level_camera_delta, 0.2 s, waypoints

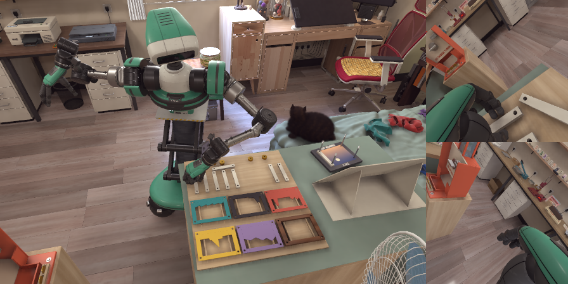R -655 616 986, 0 100 0, -72 0 -70, 96, tips 15 -12 123, 21 106 124, 4 106 125, -13 107 122, -28 104 102. L -79 900 769, 0 100 0, 99 0 17, 24, tips 15 -27 124, 24 -66 125, 7 -66 125, -10 -40 66, -21 -39 60. Base. Camera 925, 0 66 75, 100 0 0

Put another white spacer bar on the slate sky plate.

R500500500t500500500m500500500 L500500501500500500492t500496500i500505500m500504500r500499499l500500500 B500500500
